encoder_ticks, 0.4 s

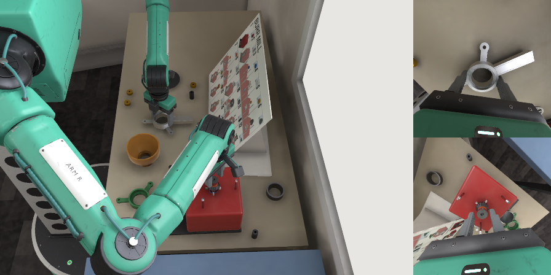R joints 61 48 -85 110 -114 82 108, 500 -220 935, 0 -1 -100, -70 -71 1, 36. L joints 50 39 -108 113 -139 68 -36, 327 144 773, -1 -1 -100, 81 -59 0, 68. Torso joints 782. Base. Camera 457 -802 1887, 2 61 -79, 100 -3 0
2737,2598,1085,3305,747,2976,3275,36,2614,2487,820,3339,463,2822,1639,68,782,0,0,2048

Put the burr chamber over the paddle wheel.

2744,2674,1098,3318,771,2961,3161,36,2621,2491,918,3424,516,2943,1874,60,782,0,0,2048
